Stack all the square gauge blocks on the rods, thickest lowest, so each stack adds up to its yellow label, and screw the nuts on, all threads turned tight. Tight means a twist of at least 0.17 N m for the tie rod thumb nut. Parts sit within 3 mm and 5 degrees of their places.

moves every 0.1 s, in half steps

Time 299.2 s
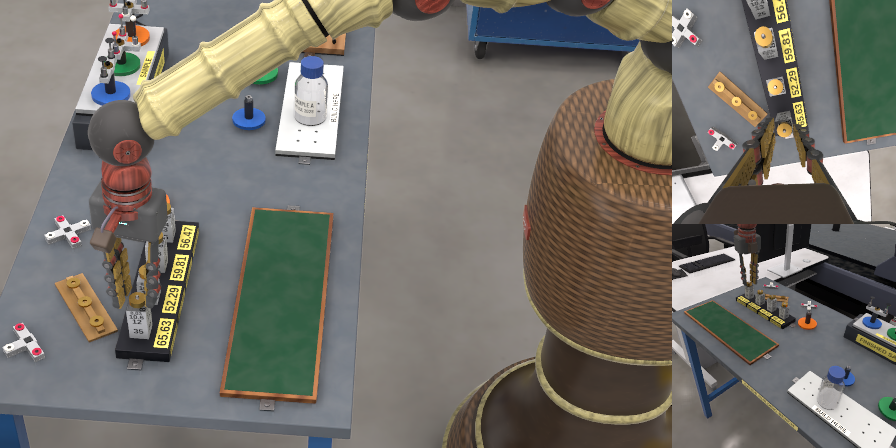C542 R440781530499600500597501477033e534670560

hold
hold
hold
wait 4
R504498501
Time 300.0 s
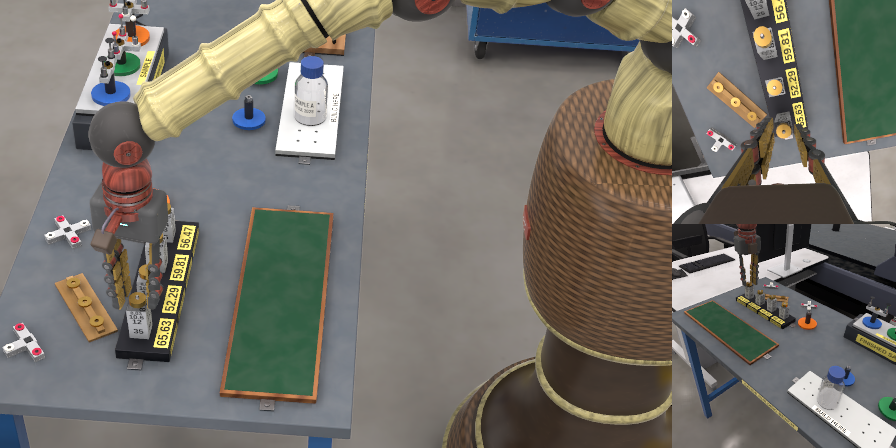C542 R441782530499600500597501477033e534670560

hold
hold
hold
R503480504500500500532
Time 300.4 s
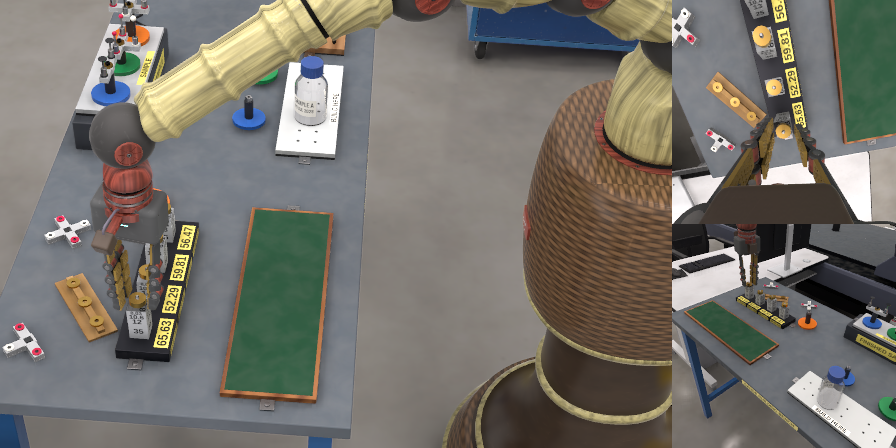C542 R441782530499600500597501477033e534670560

R503460504
R500430502
R502414502
R502412502
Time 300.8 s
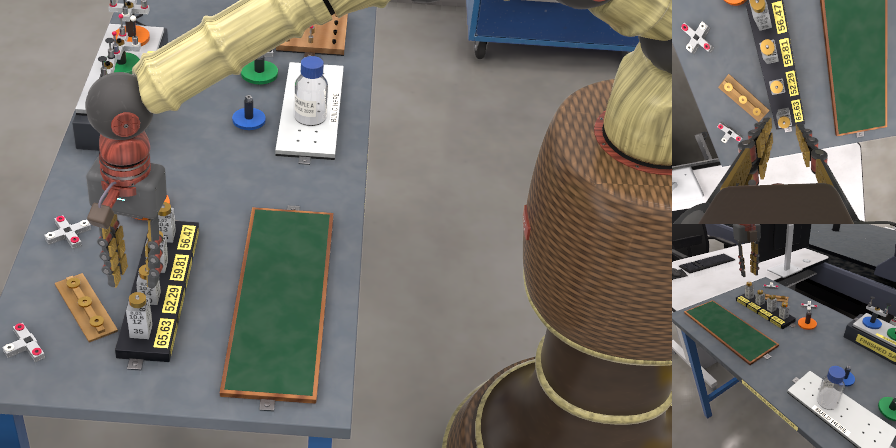C542 R441769530499600500597501477042e536664560

R502428502
R502450502
R502466502
hold
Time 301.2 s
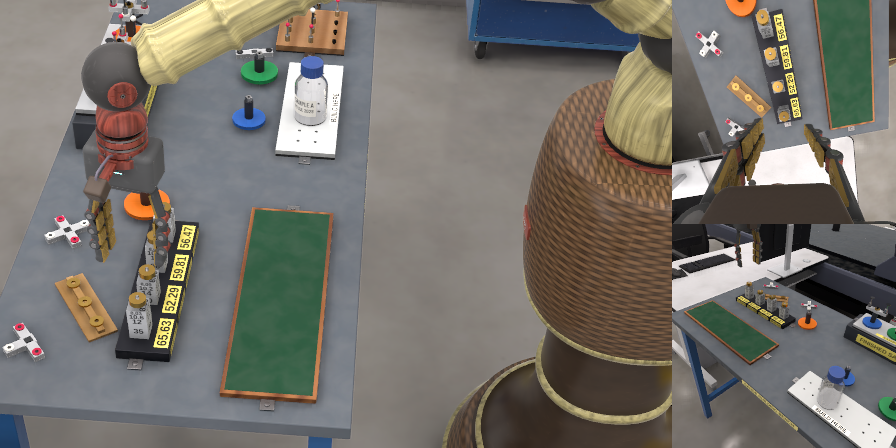C542 R441760530499600500597501477065e537659561

hold
hold
hold
hold
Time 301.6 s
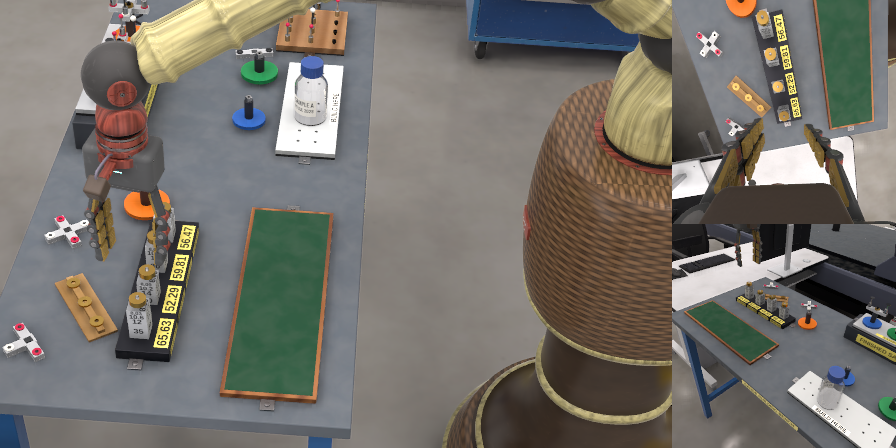C542 R441760530499600500597501477065e538659561

hold
hold
hold
hold
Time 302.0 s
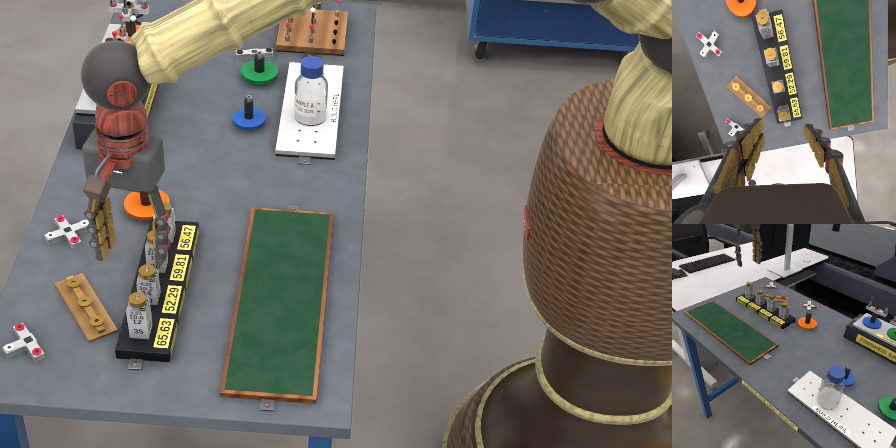C542 R441760530499600500597501477065e538659561

done
